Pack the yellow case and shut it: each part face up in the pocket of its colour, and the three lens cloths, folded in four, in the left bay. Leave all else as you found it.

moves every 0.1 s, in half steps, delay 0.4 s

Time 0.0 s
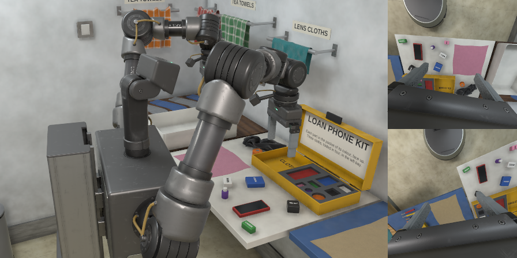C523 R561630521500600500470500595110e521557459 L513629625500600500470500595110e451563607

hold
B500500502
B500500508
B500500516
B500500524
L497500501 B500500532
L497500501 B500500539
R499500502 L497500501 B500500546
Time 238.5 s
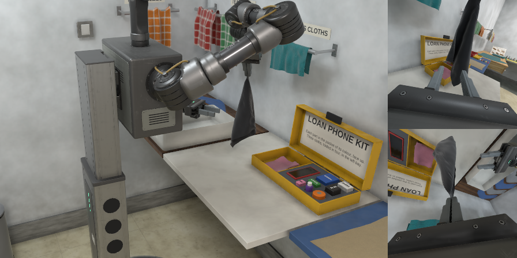C523 R552615658518587547406501534002e566551571 L523664679589504454454500411040e431639760

hold
hold
hold
hold
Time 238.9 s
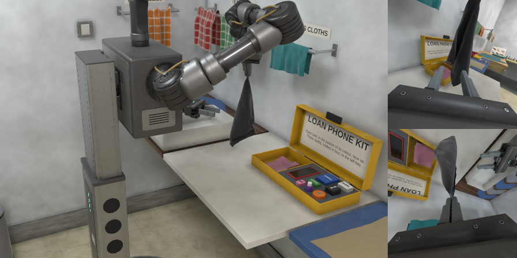C523 R552615658518587547406501534002e566551571 L523664679589504454454500411040e431639760

hold
hold
hold
hold
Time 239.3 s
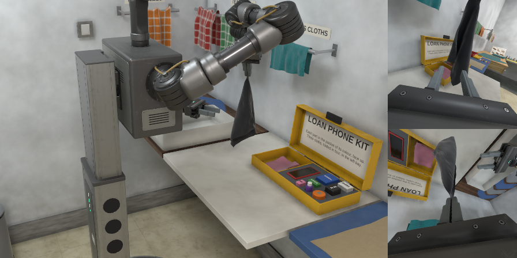C523 R552615658518587547406501534002e566551571 L523664679589504454454500411040e431639760

hold
hold
hold
hold
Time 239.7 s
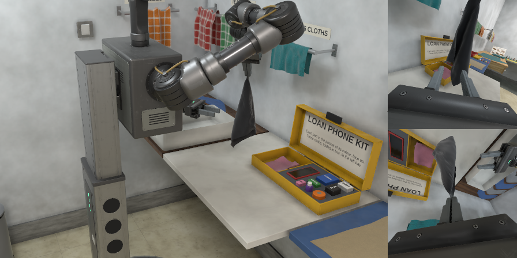C523 R552615658518587547406501534002e566551571 L523664679589504454454500411040e431639760

hold
L512504495498498499500
L525508489499494497500
L539514480499492497500e545538477
L548518476499490497500e553544470
L553516475497490496500e556546465
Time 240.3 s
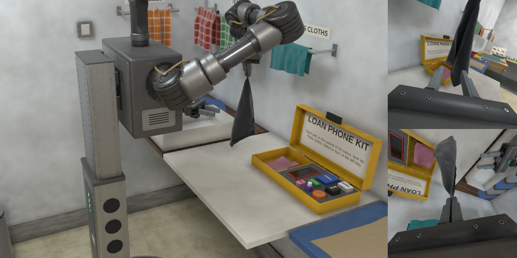C523 R552615658518587547406501534002e566551571 L523664679589504454454500411040e431639760

L555512476497488496500
L555508476499488497500
L553504475499488497500
L543502481499490497500
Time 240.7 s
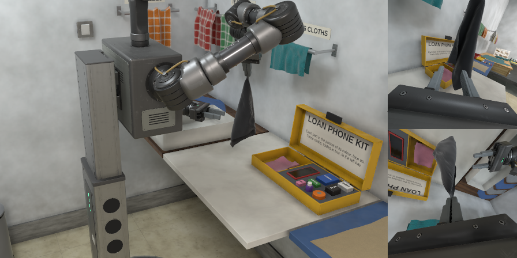C523 R552615658518587547406501534002e566551571 L530666675591502459459500409040e439646756

L531500485
L515500494500496500500
hold
hold
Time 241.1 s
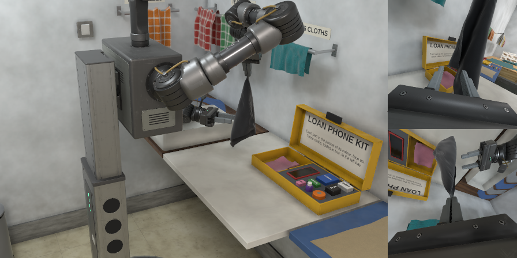C523 R552615658518587547406501534002e566551571 L542668670594499466466500406040e449655748

hold
hold
L501498494
L502498488
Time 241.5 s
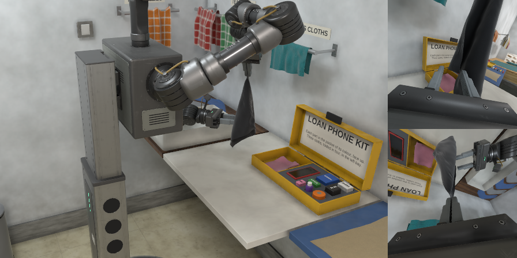C523 R552615658518587547406501534002e566551571 L546668669595498469469500405040e453658745

L511498485
L519498487
L524498490
L524500490
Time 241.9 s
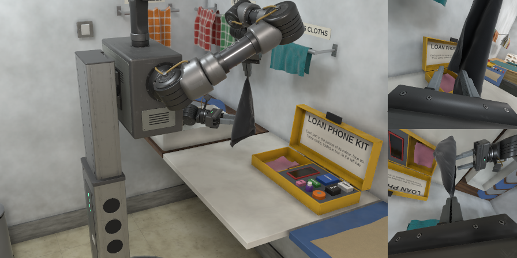C523 R552615658518587547406501534002e566551571 L546668668595498469469500405040e453658744

L520500493
L514498496
L505498498
hold
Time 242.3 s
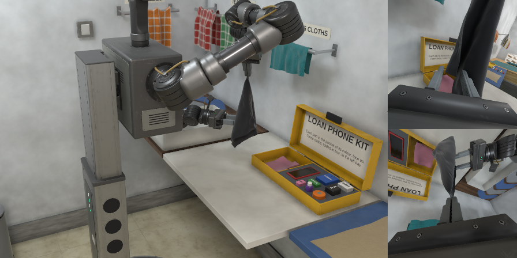C523 R552615658518587547406501534002e566551571 L550668665595498469469500405040e456659742

L500500500
hold
hold
hold
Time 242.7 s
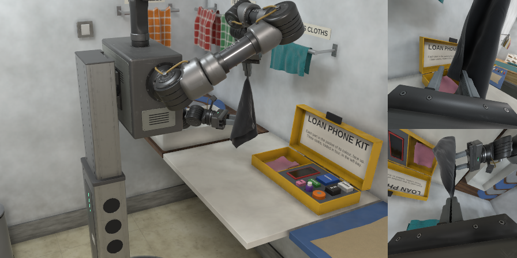C523 R552615658518587547406501534002e566551571 L552668665595498469469500405040e459659741

hold
hold
hold
hold
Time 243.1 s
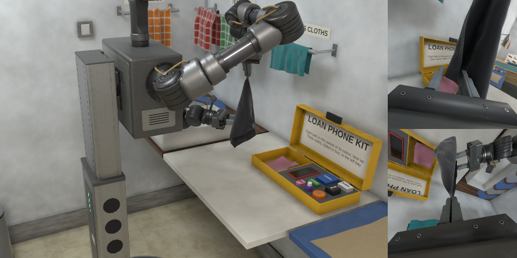C523 R552615658518587547406501534002e566551571 L552668665595498469469500405040e459659741

hold
hold
hold
hold
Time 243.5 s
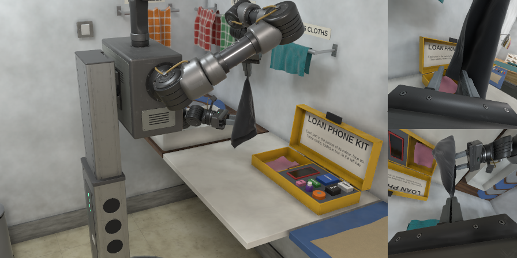C523 R552615658518587547406501534002e566551571 L552668665595498469469500405040e459659741

hold
hold
hold
hold
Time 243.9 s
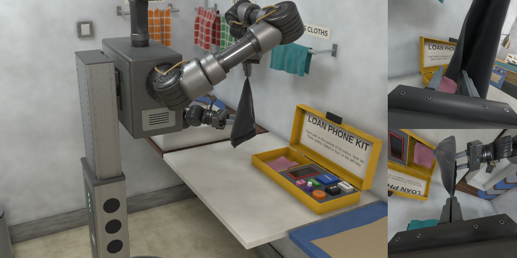C523 R552615658518587547406501534002e566551571 L552668665595498469469500405040e459659741

hold
L496502500500500500460
L492506502
hold
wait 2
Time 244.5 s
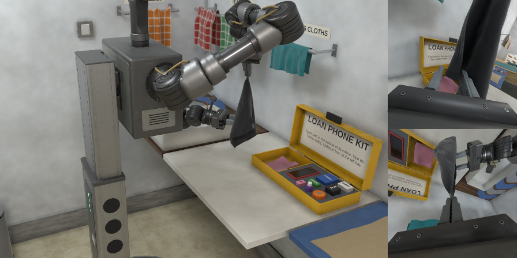C523 R552615658518587547406501534002e566551571 L552668665595498469469500405040e459659741

hold
hold
L498500499
hold
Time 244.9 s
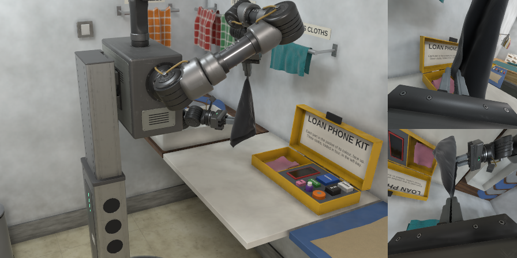C523 R552615658518587547406501534002e566551571 L551669665595498469469500405003e458659741

hold
hold
hold
hold
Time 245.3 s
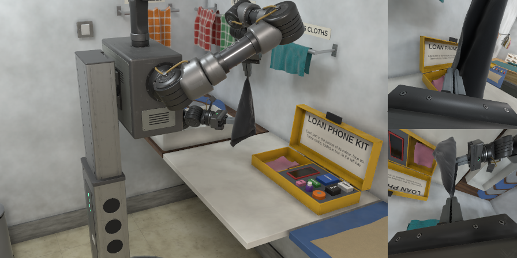C523 R552615658518587547406501534002e566551571 L551669665595498469469500405002e458659741

hold
hold
hold
hold
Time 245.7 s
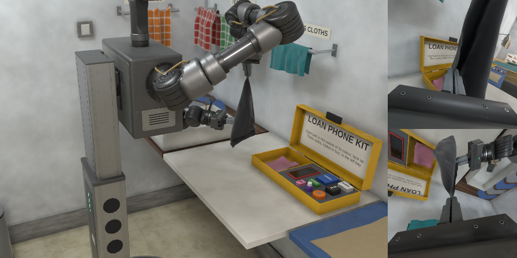C523 R552615658518587547406501534002e566551571 L551669665595498469469500405002e458659741

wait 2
R502502492502498501500 L497494501503504506500e509476517
R504504484504492500500 L496490500507510513500
R507506472509488500500 L493484501512514520500
R510508466510484499500 L491482500514516524500
